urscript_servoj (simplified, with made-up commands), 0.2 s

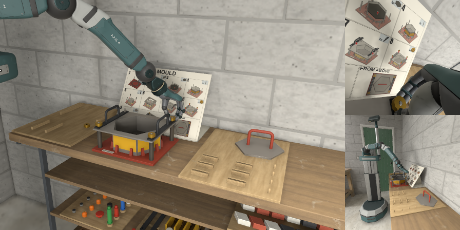R joints -53 76 60 5 5, 488 596 117, -2 7 -100, 66 75 4, 16, tips 6 31 123, 18 62 125, 3 61 125. Torso joints 868. Base. Camera 987 -432 553, -41 84 -35, 90 44 3
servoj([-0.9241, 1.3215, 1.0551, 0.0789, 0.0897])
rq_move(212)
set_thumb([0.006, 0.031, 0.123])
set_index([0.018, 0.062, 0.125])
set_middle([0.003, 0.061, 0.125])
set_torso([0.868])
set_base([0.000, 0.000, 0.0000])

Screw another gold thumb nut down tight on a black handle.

servoj([-0.9133, 1.3177, 1.0788, 0.0571, 0.3010])
rq_move(252)
set_thumb([0.023, 0.068, 0.106])
set_index([0.020, 0.039, 0.115])
set_middle([0.005, 0.046, 0.118])
set_base([0.000, 0.000, -0.0003])
